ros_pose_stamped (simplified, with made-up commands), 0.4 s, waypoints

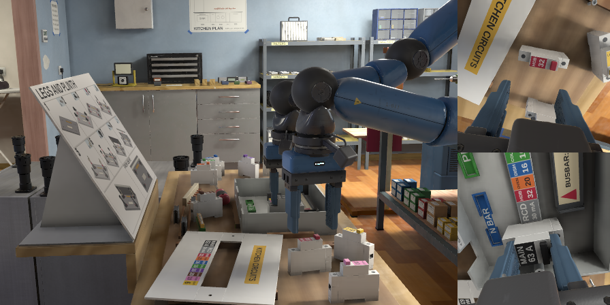R 630 42 78, 1 0 -100, -99 -11 -1, 41. L 597 316 118, 0 0 -100, -96 -29 0, 59. Base. Camera 679 1157 414, 7 -98 -20, -100 -7 -1
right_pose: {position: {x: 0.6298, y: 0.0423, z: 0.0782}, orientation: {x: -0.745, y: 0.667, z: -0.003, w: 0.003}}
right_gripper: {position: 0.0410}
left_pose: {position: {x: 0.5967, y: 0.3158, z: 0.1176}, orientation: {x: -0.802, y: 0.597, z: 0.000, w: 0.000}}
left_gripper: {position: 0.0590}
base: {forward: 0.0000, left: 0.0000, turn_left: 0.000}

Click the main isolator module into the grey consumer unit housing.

right_pose: {position: {x: 0.6282, y: 0.0420, z: 0.0575}, orientation: {x: -0.745, y: 0.668, z: 0.001, w: 0.001}}
right_gripper: {position: 0.0313}
left_pose: {position: {x: 0.5990, y: 0.3161, z: 0.1159}, orientation: {x: -0.802, y: 0.597, z: 0.001, w: -0.001}}
base: {forward: 0.0001, left: 0.0000, turn_left: 0.000}
